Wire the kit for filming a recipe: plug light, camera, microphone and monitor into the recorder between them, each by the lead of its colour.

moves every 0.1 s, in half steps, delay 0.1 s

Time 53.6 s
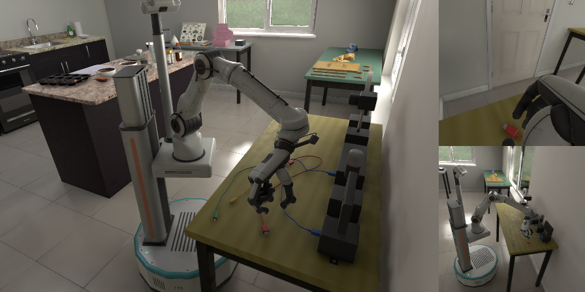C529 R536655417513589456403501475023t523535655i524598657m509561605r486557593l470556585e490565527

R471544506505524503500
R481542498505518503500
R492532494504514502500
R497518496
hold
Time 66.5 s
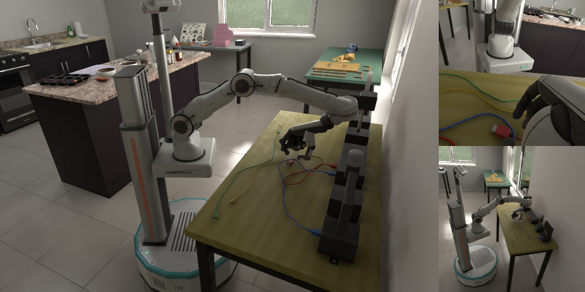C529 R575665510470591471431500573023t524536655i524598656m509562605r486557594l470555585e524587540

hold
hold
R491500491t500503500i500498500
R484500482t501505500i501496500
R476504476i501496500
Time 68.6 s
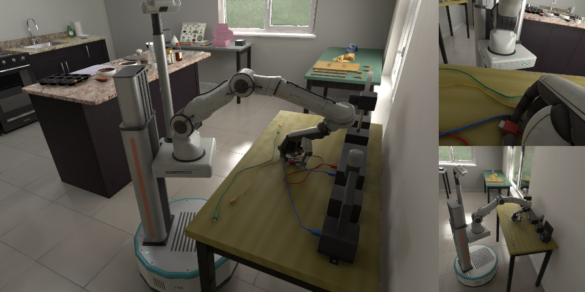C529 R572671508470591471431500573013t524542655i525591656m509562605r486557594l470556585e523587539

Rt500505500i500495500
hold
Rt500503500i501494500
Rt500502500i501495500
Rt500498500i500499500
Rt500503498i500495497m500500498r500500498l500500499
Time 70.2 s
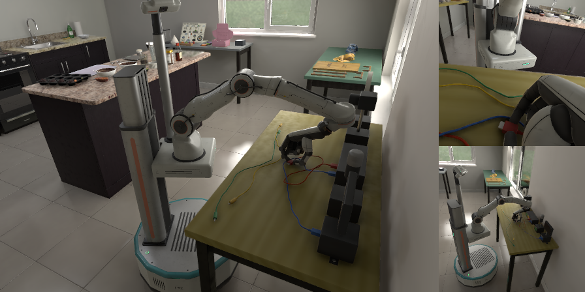C529 R573670508470591471431500572004t524548654i525584657m509561593r486558583l470558575e524588539

R511464496498478499500
R503462512500470500500m500502498r499502498l500501499
R495464531499466502500
R490468544497464501500
R490476550497462501500
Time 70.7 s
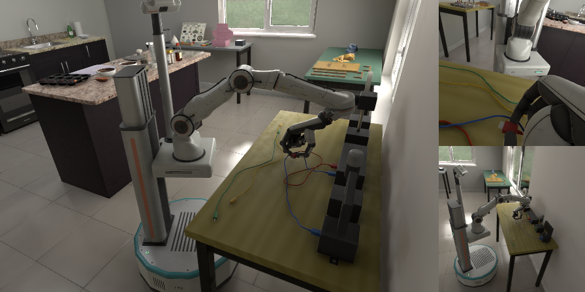C529 R575662509478591465416501554005t524548654i525584657m509564589r486560580l469559573e522583545

R492484554499462502500
R499488555500462500500
R508492554502462501500
R512494559502464501500t499514494i502490495r500502499
R519496564502464501500
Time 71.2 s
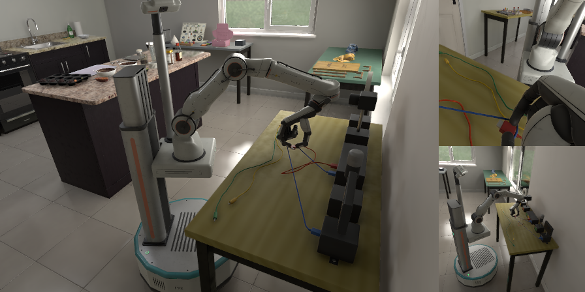C529 R577657520493590458402501520006t528545656i526580656m509564589r486560580l469559572e515574556

R525494565500464500500
R534496549498462499500t500509497i501494498
R538502531500462500500i500496499
R533502520500470500500t499498503i499501504m500498517r500496515l501496512
R517500510t499501503i499500504
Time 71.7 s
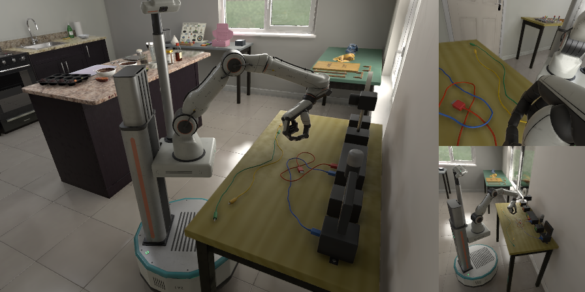C529 R587658534508591458402500481000t525557652i527574654m509564589r486561579l469559573e514573566

Rt499502502i500500502
Rt500504500i500499500
R498498499500500500500t501503498i501496498m499500500r500500499
R496488494t500499499i500499499r500500499
R495476487500502500500t500489500i499510500
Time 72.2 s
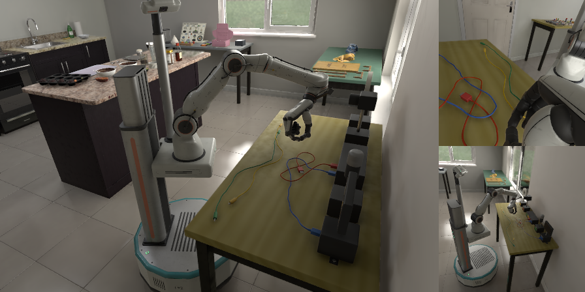C529 R588657535510590458402500478000t525557655i527575657m509562605r486557593l469555584e514573566

R490472464500506500500t499482501i497517500r500500501
R486478440500510500500t500481502i498517499m500500501
R482492421500512500500i498514500
R480504411500514500500t500494500
R479518408500516500500t499499498
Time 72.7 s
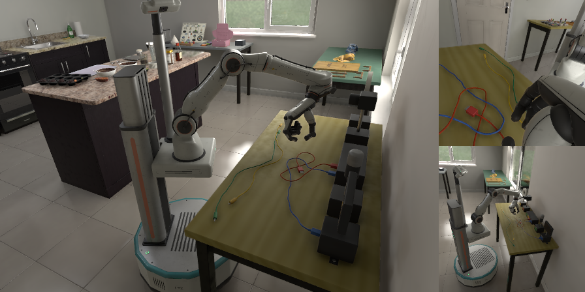C529 R586653523507591458401500485019t524537656i524594656m509562606r486557594l469555584e512571561

R481526409500518500500
R484532422500514500500t500500499
R487538439500510500500
R491536458498506499500
R496530476498504499500
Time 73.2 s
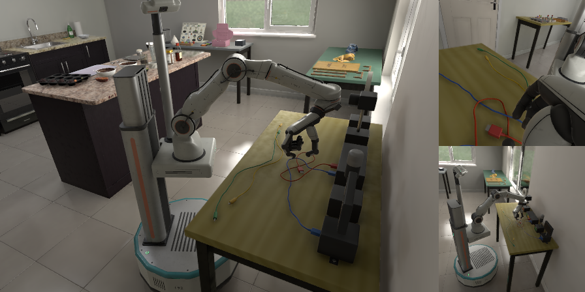C529 R581661500501591458400500498023t523535654i524598657m509562606r486557594l469555584e515575551

R499516488
hold
R497498501
hold
Rt500502500i500498499
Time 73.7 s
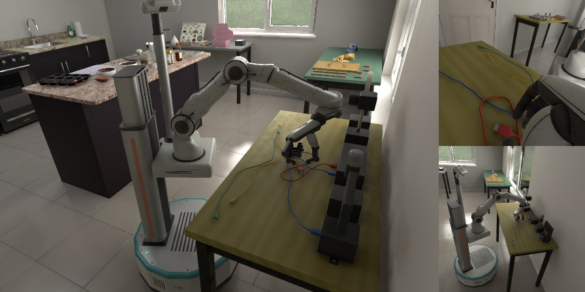C529 R580665497500591458400500500023t524535654i524598657m509562606r486557594l469555584e517576549

R496506494t501506501i501495500
R493518486t501505500
R493524486i500495500
R494522493t500502500i500495500
R496514498i500495500
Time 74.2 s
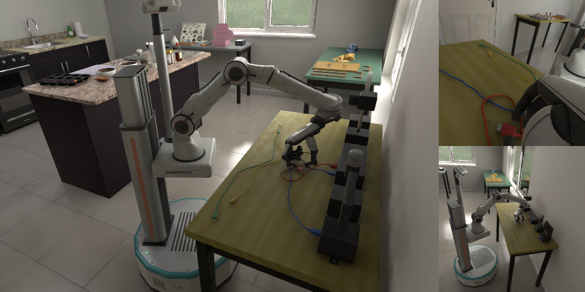C529 R579669494500591458400500500015t525541654i524592657m509562606r486557594l469555584e517577548

R498508499501500498500t500502500i501495500
Rt500503500i501494500
Rt500504500
Ri500495500
Rt499504500i500494500
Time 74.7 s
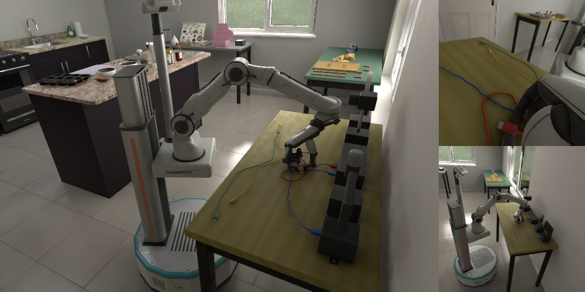C529 R579671494501591458400501500009t525544655i525586657m509561606r486557594l469555584e517577548

Rt499504500
Rt500502498i501496498m500500499r500500499
Rt501507497i502492496m500500496r500500496l501501497
R498502499t501512495i502488494m500499495l501501496
Ri502488494m500500495r500500496
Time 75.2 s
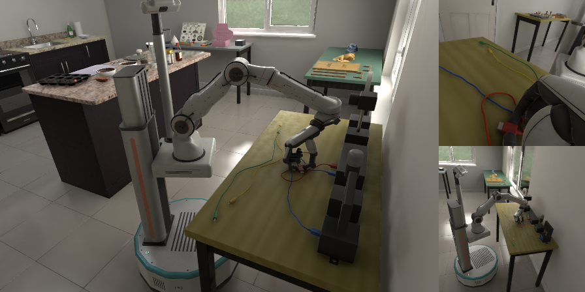C529 R579671494501591458400501500005t525546654i526583657m509561604r486557593l470556584e517578548

Rm500500495r500500496l501501496
Rm500500495r500500496
Rm500500496r500501496l501501497
Rm500500496r500501496l500501497
Rm500500496r500501496l500501497
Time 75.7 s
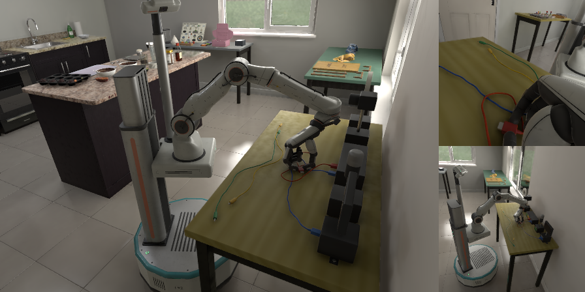C529 R579671494501591458400501500004t525547654i526583657m509561595r486558586l470558577e517577548

R501494498500498500500m500500496r499501496l500501497
R505482498500496500500m500501497r499501497l500501497
R512466499500492500500t501509497i501490496m500502498r499501497
R517452501500488500500t501506498i501493497m500502498r500502498l500501498
R525440518500482500500t501505498i501494497m500502498
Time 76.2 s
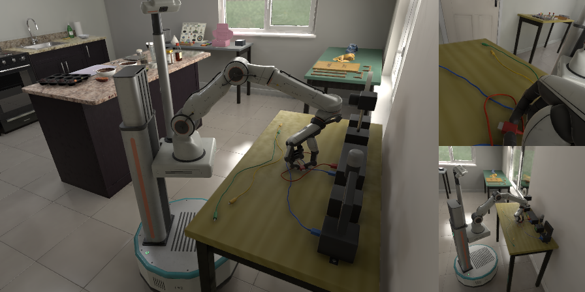C529 R581666494502591458400501496005t524547655i526583657m509563590r486559580l469559573e516576549

R534434540498474499500r500502499
R537446562498468499500t500507497i501493496
R537466572498466499500t500508497i501492496
R540486574498466499500t501510497i502491496
R543498573500466500500t501511496i502490495
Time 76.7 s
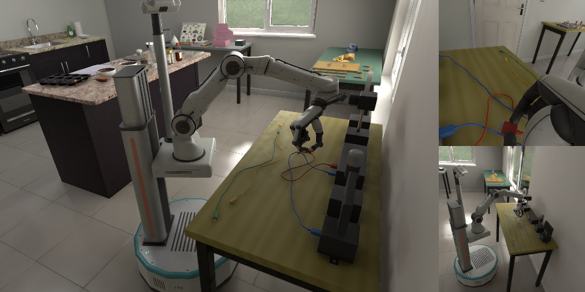C529 R591653506513591460404501472006t524546654i525583657m509564589r486561579l469560572e513572556

R546504570500464500500t502512495i502488494
R548508567501464498500
R553512567501466498500
R555516566501466498500
R558518565503464499500
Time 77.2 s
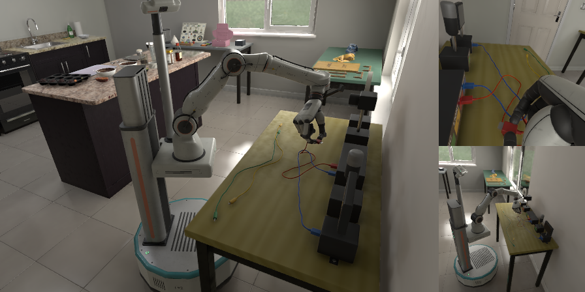C529 R605655526525591465418500442005t524547654i525583657m509564589r486561579l469560572e514572566

R560518566503464499500
R561520568501466498500
R562522571501470498500
R555520566503474499500
R544514556503480499500
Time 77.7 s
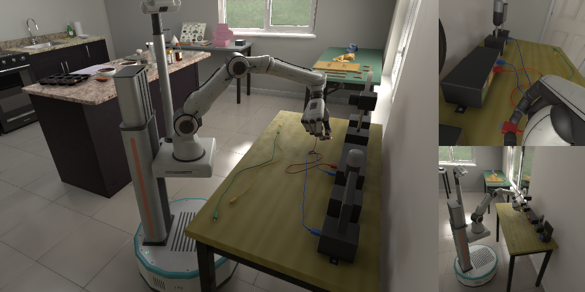C529 R625662547534591476442500418005t524547654i525583657m509564589r486561579l469560572e520580575

R532510544501486498500
R522506533501490498500t501509496i502490495
R510502516t501508497i502491496
Rt501505498i501494497
R498498499
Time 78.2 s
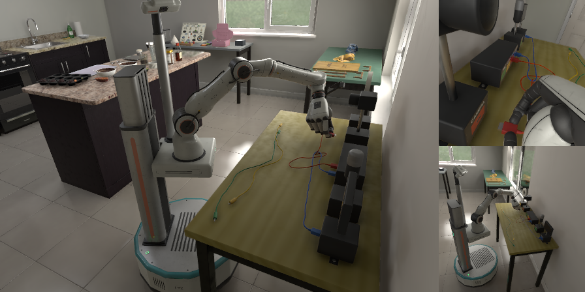C529 R632664557536591480450500413005t524547654i526583657m509564589r486561579l469560572e522583578

R498498499501500498500
hold
hold
R504498495
R511498490500502500500
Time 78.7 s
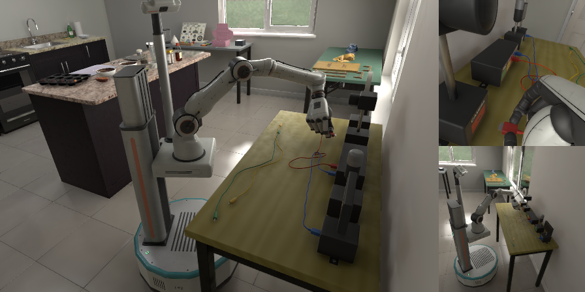C529 R632664557536591480451501413006t524547654i525583657m509564589r486561579l469560572e522583578

R524500482501504498500
R534500479499508497500
R532500480
R519500487499504497500t502507498i502493497
R511496492i502492496
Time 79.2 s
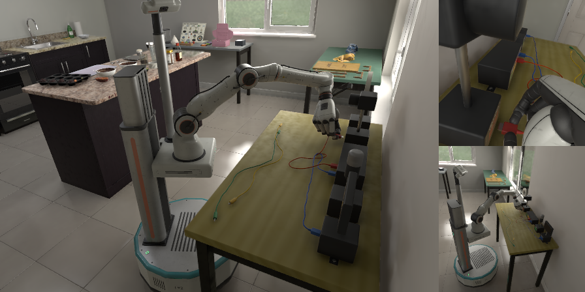C529 R639665552536591478447501415006t524546654i525583657m509564589r486561579l469560572e528591577

R507498494t502505498i501494497
R506498496500502500500
R505498498
R504498497500502500500
R504498495501504498500t501507498i501493497
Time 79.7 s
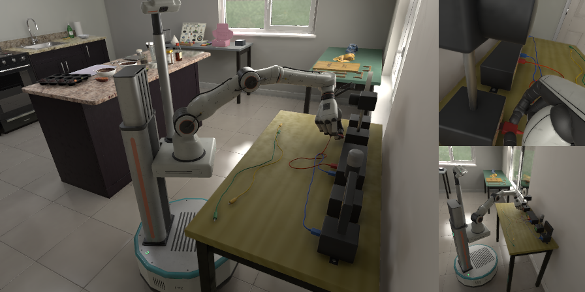C529 R641664551536590477445501416006t524546654i526583657m509564589r486561579l469560572e531595577

R504498495t501508498i501491496
Rt502509497i502490495
Rt503510497i502489495
Rt503511496i502488494
Rt503512496
R503500495498500499500t504518493i504482490m500500501l500499501
R505500494497500496500t504519492i504481489
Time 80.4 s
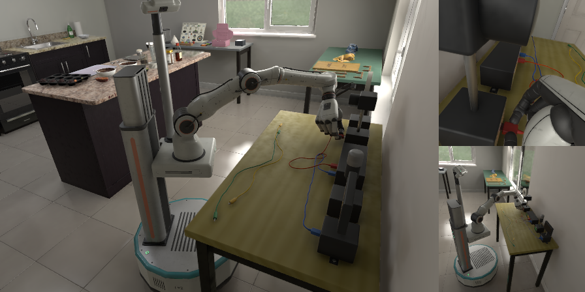C529 R642664551537590477444501417005t523547654i525583657m509564589r486561579l469560572e532597577

R508500493496500494500i504480489
R509498491496500494500l501500500
R509500491498502495500
R512498488498500495500
R515498487t503518492i492483490m500500499
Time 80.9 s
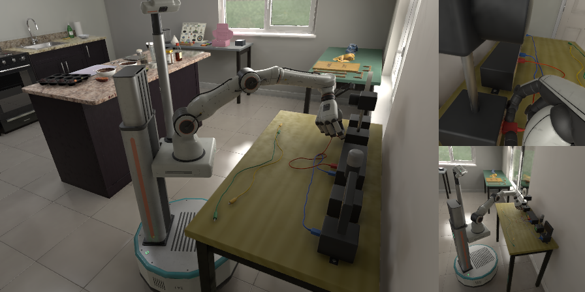C529 R642665551541588474442503418004t523548654i537582657m509564589r486561579l469559572e531596577

R518498484
hold
R507502490i504480489
hold
hold
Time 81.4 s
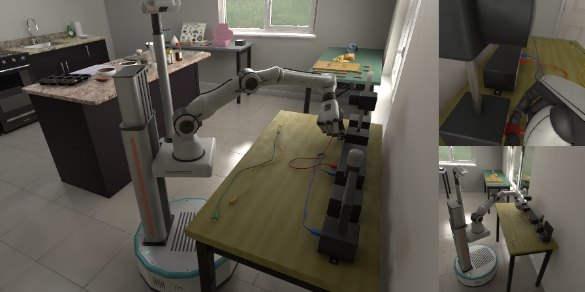C529 R644664550542587474443502418005t519548653i525583657m509564589r486561579l469559572e532597577

hold
R503502493
R500502496
R496502498
R493502501
hold
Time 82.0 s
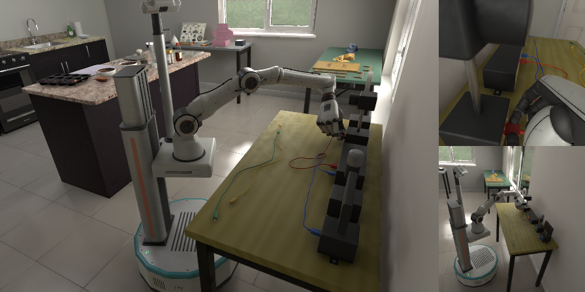C529 R644664550542587474443502418005t520548653i526583657m509564589r486561579l469559572e531596577

hold
hold
R496502498500502500500t503510496i502490495
R499502497499502497500t499500500i500499500
R499502497497500496500t500499500i500501500
R498502499497500496500t500498500i499502500
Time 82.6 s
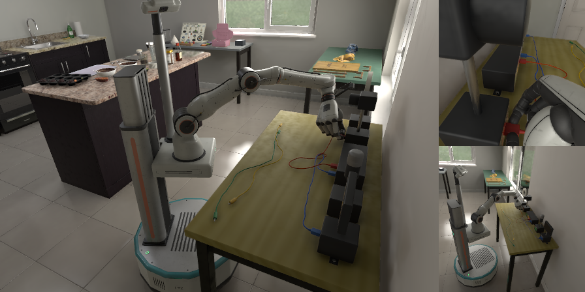C529 R644664550543586473443502418006t520547653i526583657m509564589r486561579l469559572e531595577

R498502499497500496500t501498500i500502500
R496500498499500497500t501497500i500503500
R488490501499502497500t502493501i499509500m500498506r500498505l501498504
R479480501501504498500t503494501i499507499m500497510l500498504
R464472496502508501500t503498501i499504499m500498512r500497510l501497508
